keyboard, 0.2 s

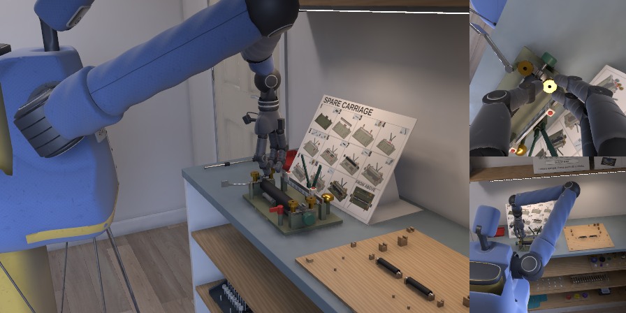R 83 503 1475, 0 100 1, 57 -1 82, 15, tips 0 -19 176, 15 19 178, -15 18 177. Base. Camera 597, -1 30 95, 100 5 0

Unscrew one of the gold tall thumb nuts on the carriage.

> d1 r1 q21 x15 thumb 0 1 0 index 0 -2 0 middle 0 -2 0
